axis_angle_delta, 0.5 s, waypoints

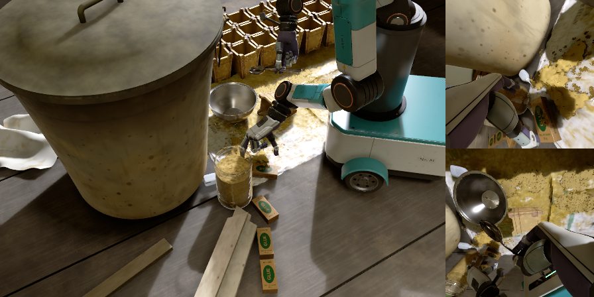R 318 -105 226, 3 95 -30, -10 -30 -95, 0, tips 15 41 121, 24 54 121, 6 55 122, -8 29 64, -17 31 56. L 338 175 87, -13 37 -92, -91 -41 -4, 93, tips 15 10 122, 24 -103 119, 6 -105 123, -8 -31 77, -18 -31 67. Camera 182 1193 1204, 18 -66 -72, -98 -22 -4

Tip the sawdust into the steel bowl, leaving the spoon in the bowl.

right position: 0.0 0.0 0.0; rotation: -0.13 -0.38 -0.92 0.1; thumb: 0.2 1.1 -0.5; index: -0.2 -0.8 -0.3; middle: 0.0 -0.4 -0.2; ring: 0.0 0.0 -0.1; little: 0.0 0.0 0.1
left position: 1.1 -1.3 1.4; rotation: -0.53 -0.22 0.82 17.1; thumb: 0.0 -0.1 0.0; index: 0.0 0.0 0.0; middle: 0.0 0.0 0.0; ring: 0.0 0.0 0.2; little: 0.0 -0.1 0.5
